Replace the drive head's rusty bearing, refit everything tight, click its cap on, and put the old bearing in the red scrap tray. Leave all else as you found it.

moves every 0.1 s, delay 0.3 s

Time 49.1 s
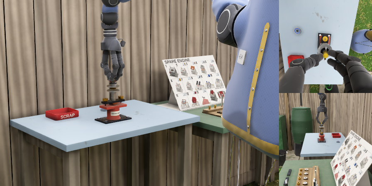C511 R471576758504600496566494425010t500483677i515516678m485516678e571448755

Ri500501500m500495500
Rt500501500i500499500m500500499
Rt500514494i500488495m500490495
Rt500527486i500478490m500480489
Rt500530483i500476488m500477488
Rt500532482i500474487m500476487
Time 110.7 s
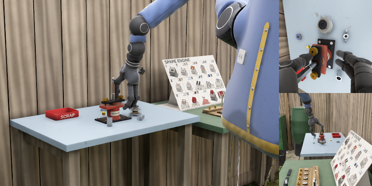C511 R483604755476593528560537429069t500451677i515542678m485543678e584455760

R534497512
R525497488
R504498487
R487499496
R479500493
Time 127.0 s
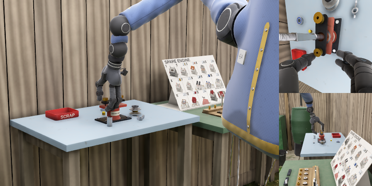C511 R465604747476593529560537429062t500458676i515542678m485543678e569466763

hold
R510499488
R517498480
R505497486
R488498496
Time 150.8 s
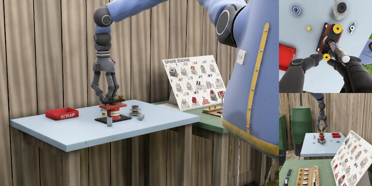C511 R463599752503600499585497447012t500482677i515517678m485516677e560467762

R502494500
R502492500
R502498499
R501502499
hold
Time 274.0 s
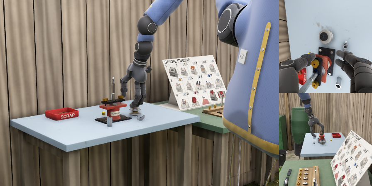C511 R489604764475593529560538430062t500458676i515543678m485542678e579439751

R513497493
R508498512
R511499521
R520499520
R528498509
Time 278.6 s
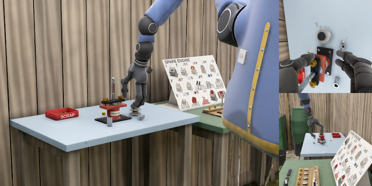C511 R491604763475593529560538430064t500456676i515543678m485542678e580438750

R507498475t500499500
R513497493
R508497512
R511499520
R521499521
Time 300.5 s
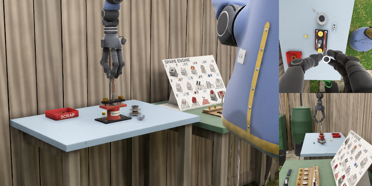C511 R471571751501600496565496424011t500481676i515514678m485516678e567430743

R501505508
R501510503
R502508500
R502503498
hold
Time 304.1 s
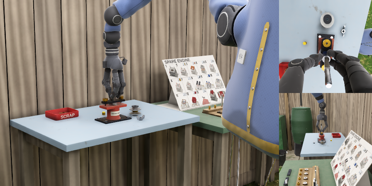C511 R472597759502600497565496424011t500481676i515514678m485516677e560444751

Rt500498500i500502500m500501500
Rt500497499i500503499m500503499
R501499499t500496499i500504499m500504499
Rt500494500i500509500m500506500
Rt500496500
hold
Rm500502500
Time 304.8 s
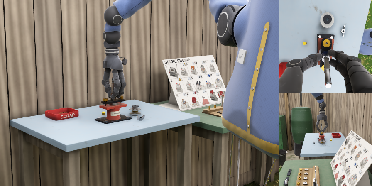C511 R472597759502600497565496424019t500477676i515517677m485520677e560444751

hold
R502494500t500491500i500509500m500510500
R502485501t500483500i500517500m500518500
R507482504t500483500i500518500m500518500
R515487510
R523498518t500495500
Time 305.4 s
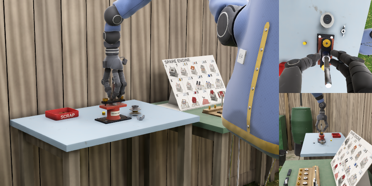C511 R472597759502600497565496424031t500472676i515526678m485526678e560444751

R529507524
R532514527501500501500
R534517527e510504504
R532520525e506506505
R529523522
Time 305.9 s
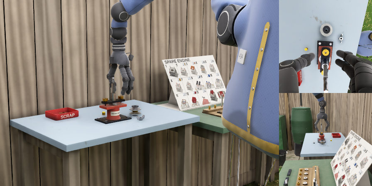C511 R481594767502600497565496424065t500456676i515543678m485543678e567440750

R521522516
R510517507
R504511501
R502505499
R501501499
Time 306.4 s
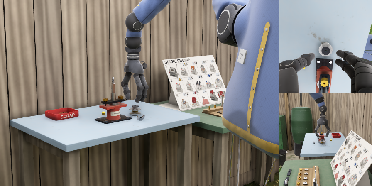C511 R496606779501600498565497424065t500455676i515543678m485543678e572442752

hold
R501499499
hold
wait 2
R501507499
R501516499501500501500
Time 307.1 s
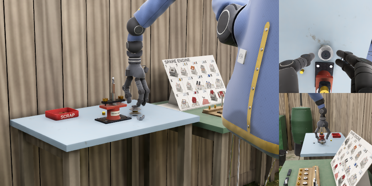C511 R497610780501600498565498424065t500455676i515543678m485543678e571445753

R501523499
R502522500
R502517500
R501509500
R501503499
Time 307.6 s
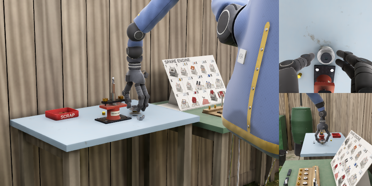C511 R496618780501600499565498424065t500455676i515543678m485543678e569449755

R501500499
R501499499
Rt500504500i500496500m500496500
Rt500505500i500495500m500495500
hold
Rt500505500i500495500m500495500
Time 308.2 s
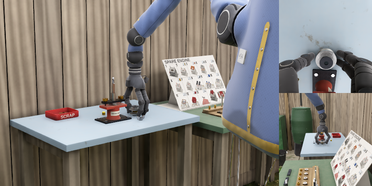C511 R497622780501600499565499424065t500455676i515543678m485543678e568453757

Rt500505500i500495500m500495500
Ri500495500m500495500
Rt500499500i500495500m500501500
Rt500503500i500498500m500498500
Rt500507499i500496499m500495499
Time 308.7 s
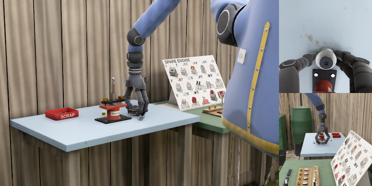C511 R497622780501600499565499424052t500462677i515536678m485537678e568453757

Rt500512497i500493498m500491498
R501499499
Rt500512497i500492498m500491498
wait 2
R499486498
R496472495
R493458492
R491450489
R488447488
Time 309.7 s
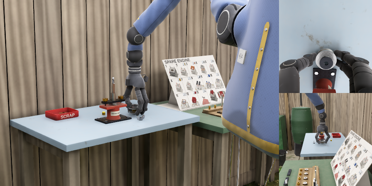C511 R496619780501600499565499424050t500463676i515535678m485536678e568452757

R486448487
R485450486
R484449485
R483451484
R481452482
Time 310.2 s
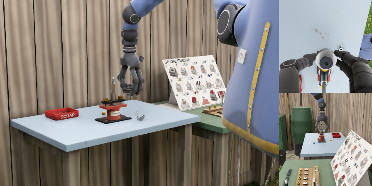C511 R490593774500600499565499424050t500463676i515535678m485536678e573437749

R478455480
R477463479
R479480481
R484498484
R490509490
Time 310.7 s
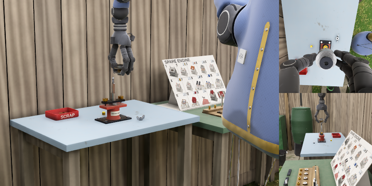C511 R479569764500600499565499424050t500463676i515535678m485536678e573426740

R497512496
R501508498
R502503498
R501500498
hold
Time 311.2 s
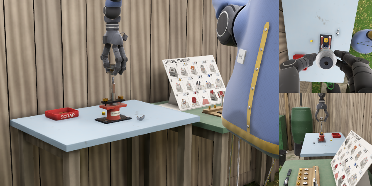C511 R472570759501600499565499424050t500463676i515535678m485536678e568426740

hold
hold
hold
R502506500500501501500
R502514500
R502517500
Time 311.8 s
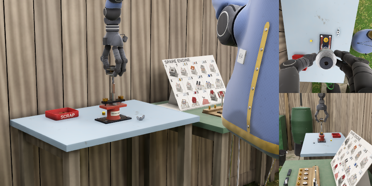C511 R472571759501600499565499424050t500463676i515535678m485536678e567427741

R502515500
R502511499
R501506499
R501501499
hold
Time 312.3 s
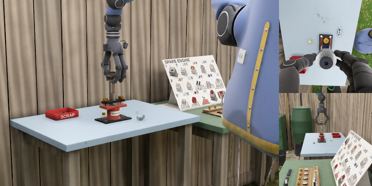C511 R472579759500600499564499424050t500463676i515535678m485536678e566432744

hold
R501505499
R501512499
R501517499
R501517499
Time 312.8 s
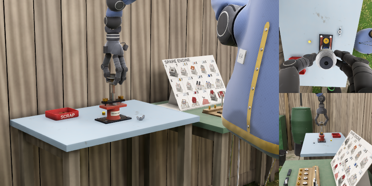C511 R472581759500600499564499424050t500463676i515535678m485536678e566433745

R502513499e492510505
R502508499
hold
R501499499
hold
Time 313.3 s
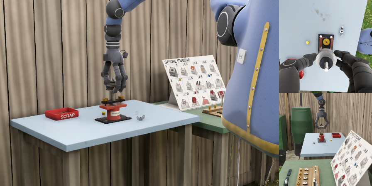C511 R472590759500600499564499424050t500463676i515535678m485536678e563438747

hold
R502499499t500508498i500494499m500494499
Rt500503500i500498500m500498500
Rt500499500i500501500m500501500
Rt500498500i500502500m500502500
R501499500t500497500i500504500m500504500
Rt500496500i500505500m500504500
Rt500494500i500506500m500506500
Ri500505500m500504500
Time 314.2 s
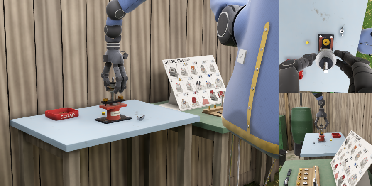C511 R472591759500600499564499424054t500461676i515537678m485538678e562438748

Rt500497500
hold
R501496499
R501487499
R502475499
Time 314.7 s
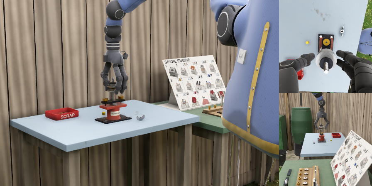C511 R472591759500600499564499424065t500455676i515543678m485543678e562438748

R503464499
R506459499
R515471499
R525489499t500504500i500496500m500496500
R532509499t500512500i500488500m500488500
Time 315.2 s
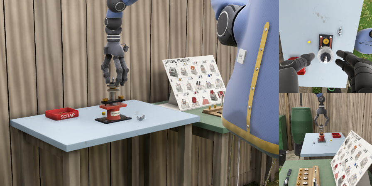C511 R473580759500600499564499424066t500455676i515543678m485543678e566433745

R535525499t500512500
R534535498t500512500i500488500m500488500
R532540498501500500500t500512500i500488500m500488500
R528542498t500504500i500497500m500497500
R525542498t500504499i500497499m500497499
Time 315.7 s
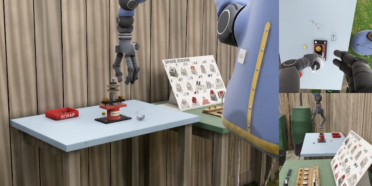C511 R487582759500600499564499424045t500466677i515533678m485533678e576429743

R522543498t500503500i500497500m500497500e491521514
R519541499t500504500i500496500m500496500e489522513
R513532499t500504501m500496501
R507520499t500501500i500499500m500499500
R504509499t500505498i500496499m500496499
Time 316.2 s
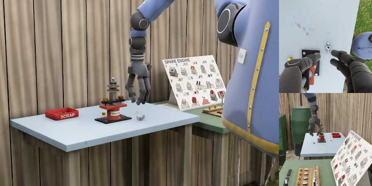C511 R500606758500600500565500424028t500475676i515525678m485525678e577438750

R503504499t500502499i500499500m500498499
Rt500505499i500497499m500496499
Rt500507498i500495499m500494499
Rt500498501i500500501m500500501
Ri500501501
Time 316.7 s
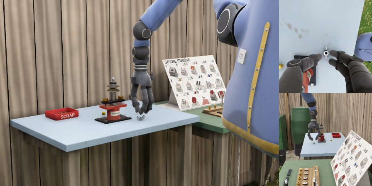C511 R503615758500600500565500424019t500479675i515522677m485521677e575444753

hold
hold
R502508500500497500500
R502517500500494500500
R501517500
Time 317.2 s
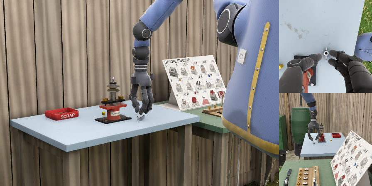C511 R503615758500600500565500424020t500478676i515521678m485520678e575444753

R500511499501498500500
R500504499
R501501498
hold
R501499499
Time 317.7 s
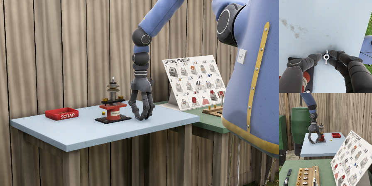C511 R503622759500600500569500428020t500478676i515521678m485520678e572448755

hold
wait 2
Rt500504500i500495500m500495500
hold
Rt500504500m500495500
Rt500504500i500495500m500495500
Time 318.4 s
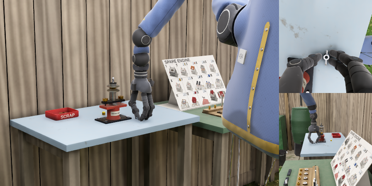C511 R503622759500600500569500428020t500478676i515521678m485520678e571449755

Rt500504500i500495500m500495500
Rt500499500i500495500m500499500
Rt500501499i500499499m500498499
Rt500505498i500498499m500496498
Rt500509497i500498498m500494497
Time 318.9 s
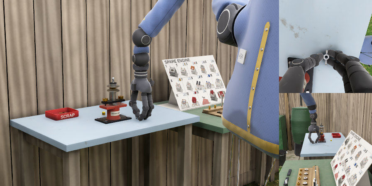C511 R503622758500600500569500428009t500483677i515514678m485515679e571449755

Rt500509497i500496498m500493497
hold
hold
R498486500500499500500t500504498i500497499m500495498
R495473500500498500500
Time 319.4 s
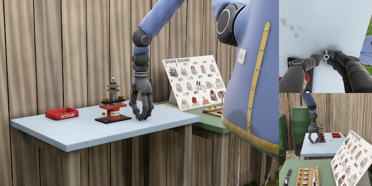C511 R503622759500600500569500428007t500484676i515514677m485514678e571449756

R491459499500497501500
R488452499500495500500
R484448500500493500500
R481449500500493500500t500506498
R480450500500492500500t500507498i500496499m500494498
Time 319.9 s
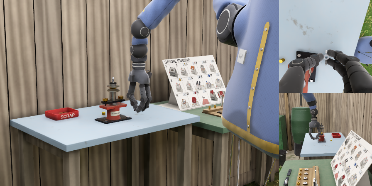C511 R500610759499600501572501430008t500483676i515513677m485514678e574442752

R480450500500491500500t500508497
R478451499500491500500
R475452499500491500500
R472456500500490500500
R471464500500491500500
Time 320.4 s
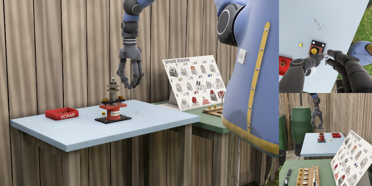C511 R489583759500600501581501442007t500484676i515513678m485514678e577428743

R473481500500493500500
R478498500500495500500
R488510500
R496512499
R501508499t500504499i500497499m500495499
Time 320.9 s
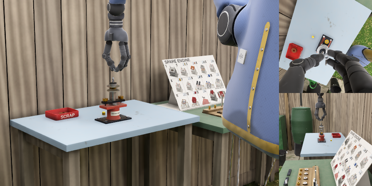C511 R474566759500600501589500455007t500484676i515513678m485514678e570421735

R502503499
R501501499
Rt500505498
hold
hold
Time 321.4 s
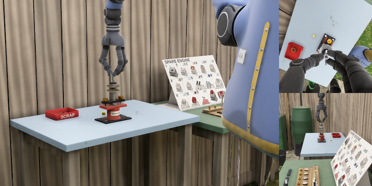C511 R472571759500600501590501456008t500483677i515513678m485514678e566424737

hold
hold
R501498499501499502500
R501499498502499503500
R502501498
R502503499
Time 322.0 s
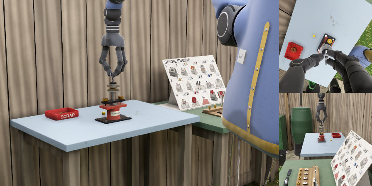C511 R472572759500600501590501456008t500483676i515513678m485514679e566424738

R501504499
R501504499e494504502
R501503499
R502502499
R502503499
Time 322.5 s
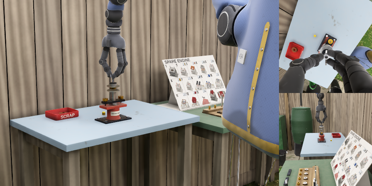C511 R472574759497600503590504457008t500483676i515513678m485514679e567425739

R501504499
R501504499
R501503499
hold
hold
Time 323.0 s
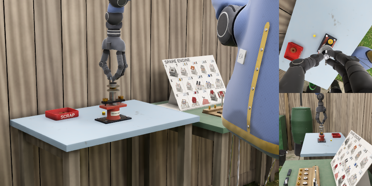C511 R472576759497600503590504457008t500483676i515513678m485514679e566426739

R501498499t500507498m500495498
Rt500507497
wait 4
Rt500503499i500499500m500497499
Rt500501500i500499500m500499500
Rt500498500i500502500m500502500
Rt500497500i500503500m500503500
Rt500496500i500504500m500504500
Rt500495500i500506500m500506500
Rt500497500
hold
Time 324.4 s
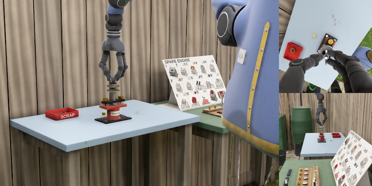C511 R472577759497600503590504457011t500482677i515515678m485516679e565426739

hold
hold
R502494499501501501500t500492500i500509500m500508499
R502486499501503502500t500484500i500517500m500516499
R503484498502506505500t500484500i500516500
R504489496505510509500
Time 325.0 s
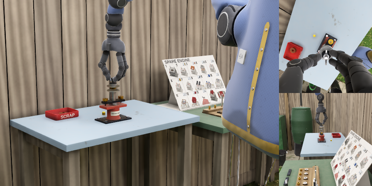C511 R472577759497600503590504457021t500477677i515521678m485522679e565427739

R506498494507514512500
R506504492509517514500m500502500
R506507491510517514500
R505508491511517513500
R504508493509513510500
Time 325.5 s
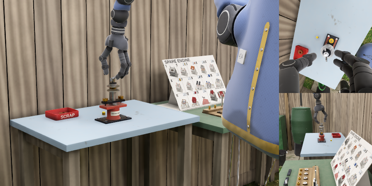C511 R473573758486598511581518445054t500461677i515537678m485537678e576425740

R503510496505506505500
R502508499502502502500
R502505500
R502501499
hold
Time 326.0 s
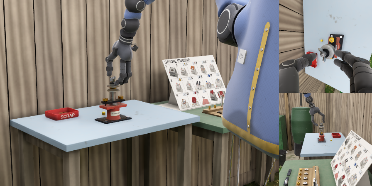C511 R474578755472591531560542432055t500460677i515538678m485538678e579427742

hold
hold
hold
R508499505500501500500
R517499509
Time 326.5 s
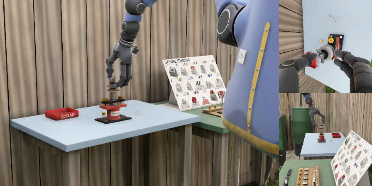C511 R474580755472591532559543432055t500460677i515538678m485538678e578428743

R525498502
R529497490
R521498476t500502500
R506498468e490497497
R488500471t500504499
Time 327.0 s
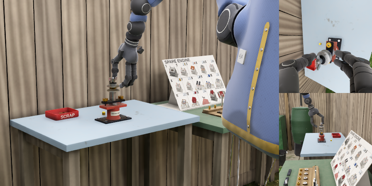C511 R482580757472591532559543431057t500458677i515538678m485538678e583427742

R475501480
R468501496
R470499513
R484498526t500499501
R501498531t500497501
